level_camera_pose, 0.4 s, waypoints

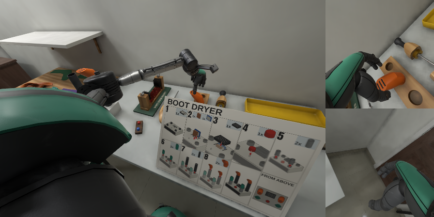R 550 300 -105, -1 100 0, 99 1 16, 68, tips 15 5 124, 23 88 126, 6 88 125, -10 40 66, -21 39 60. L 155 403 569, 0 100 0, -59 0 -80, 66, tips 15 -6 125, 24 -87 126, 6 -87 126, -10 -40 66, -21 -39 59. Base. Head 46 38. Camera 534, -7 68 73, 100 9 0
R637575224499600500599501516068t500500500i500500500m500500500r500500500l500500500 L539601392500600500441500420066t500500500i500500500m500500500r500500500l500500500 B500500500 E500500

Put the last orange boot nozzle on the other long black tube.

R637575224499600500599501516069 L539610393500600500439500421059t500496500i500505500m500505500r500501500 E499500
